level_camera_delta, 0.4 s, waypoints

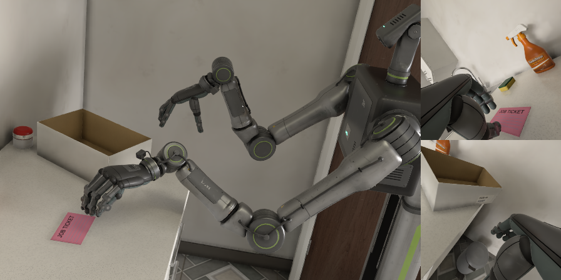R -5 692 1631, 0 100 0, -100 0 9, 114, tips 18 -13 147, 25 124 148, 5 125 149, -15 125 145, -33 123 122. L -200 730 1107, -45 81 -38, 62 59 52, 26, tips 18 -34 148, 25 -77 149, 5 -77 149, -15 -79 145, -33 -81 130. Camera 783, 6 41 91, 99 -14 0

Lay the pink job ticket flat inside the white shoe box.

R500500500500500500500 L487499493500500500501t500500500i500500500m500500500l500500500
